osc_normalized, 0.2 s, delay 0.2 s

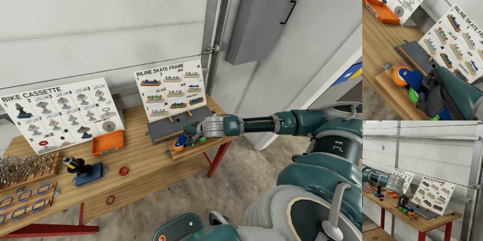R 424 -210 48, 0 -1 -100, 97 23 0, 7, tips 17 32 106, 18 62 108, 6 45 62, -10 42 56, -22 42 51. Base. Head -23 48. Camera 125 -35 576, 62 -26 -74, -39 -92 0

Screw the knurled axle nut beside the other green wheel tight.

[-0.003, 0.000, -0.001, 0.006, -0.006, -0.643, 1.00, 0.000, 0.000, 0.000, 0.000, 0.000, 0.000, 0.000, 0.000, 0.000, 0.000, 0.000, 0.000, 0.000, 0.000, 0.000, 0.000, 0.000, 0.000, 0.000, 0.000]
